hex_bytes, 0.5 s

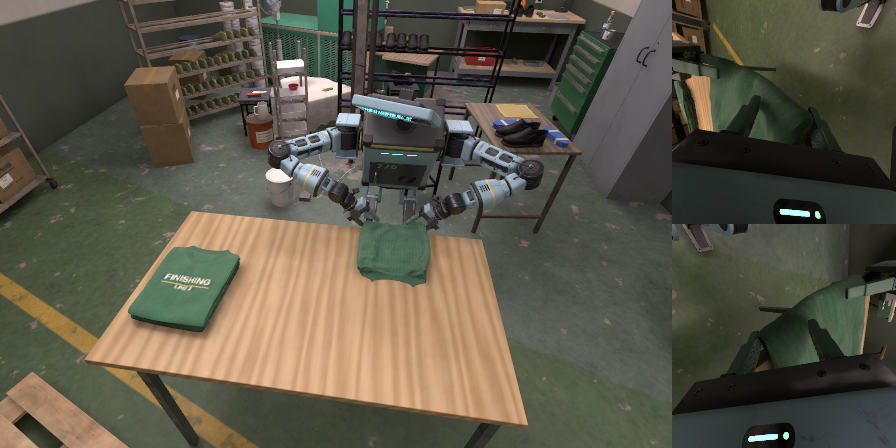R 164 1030 1216, 70 71 -10, 70 -70 -13, 65. L 353 1033 1191, -70 70 11, 70 71 -9, 64. Base. Camera 1045, 1 65 76, 100 -1 0

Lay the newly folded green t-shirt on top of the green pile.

8018027FC8008008008548017FE7FD800800800880800800800
